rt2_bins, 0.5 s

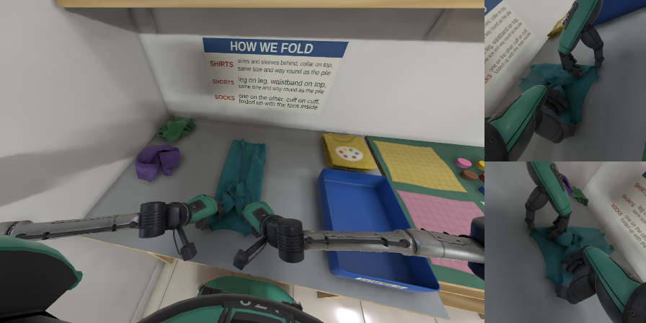R 313 20 16, 5 3 -100, 79 60 6, 35, tips 15 22 124, 21 72 126, 4 72 125, -12 73 122, -27 75 109. L 312 149 16, 5 -3 -100, -80 60 -5, 35, tips 15 -22 124, 21 -72 125, 4 -72 125, -12 -72 121, -28 -75 109. Base. Head 9 43. Camera 121 12 545, 66 11 -75, 15 -99 -1

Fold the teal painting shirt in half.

0 128 128 128 128 128 128 202 128 132 128 128 121 128 128 123 128 128 122 128 128 122 128 128 127 128 128 128 128 196 128 125 128 128 131 128 128 133 128 128 134 128 128 135 128 128 128 128 128 128
